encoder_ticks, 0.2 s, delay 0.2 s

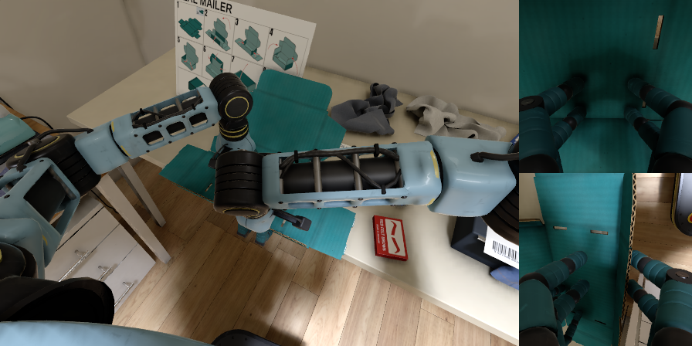R joints 93 -5 -101 102 71 -87 -65, 362 101 840, 36 -4 -93, -93 10 -36, 39, tips 18 -26 131, 19 29 131, -19 29 131, -19 -27 131. L joints 54 45 -58 100 67 -98 -51, 477 212 797, 0 0 -100, 13 99 0, 44, tips 19 31 131, 19 -30 131, -19 -30 131, -19 30 131. Torso joints 609. Base. Head 20 52. Camera 120 26 1302, 58 21 -79, 34 -94 0
3101,1994,903,3205,2856,1056,1305,39,18,-26,131,19,29,131,-19,29,131,-19,-27,131,2663,2561,1385,3185,2806,932,1462,44,19,31,131,19,-30,131,-19,-30,131,-19,30,131,609,0,0,2048,2277,2639

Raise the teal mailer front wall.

3099,2017,908,3101,2896,1092,1201,21,19,-27,131,19,18,129,-19,24,130,-19,-26,131,2654,2559,1375,3180,2793,945,1458,53,18,34,131,19,-35,132,-19,-34,132,-19,31,132,608,0,0,2048,2277,2639
